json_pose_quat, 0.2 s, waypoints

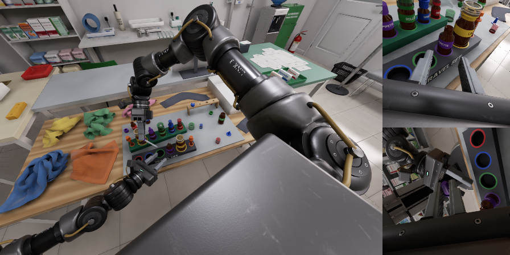R 489 -57 186, -55 43 -72, 65 -33 -69, 11. L 415 -80 77, 37 -88 -31, -92 -38 -1, 43. Base. Head -36 51. Camera 112 -45 636, 51 -37 -78, -59 -81 0
{"right": {"position": [0.489, -0.057, 0.186], "rotation": [0.345, -0.804, -0.463, 0.140], "gripper": 0.011}, "left": {"position": [0.415, -0.080, 0.077], "rotation": [0.323, 0.673, -0.452, 0.489], "gripper": 0.043}, "base": [0.000, 0.000, 0.000], "head": [-0.627, 0.890]}

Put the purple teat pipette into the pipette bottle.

{"right": {"position": [0.478, -0.085, 0.187], "rotation": [0.402, -0.678, -0.611, 0.076], "gripper": 0.007}}
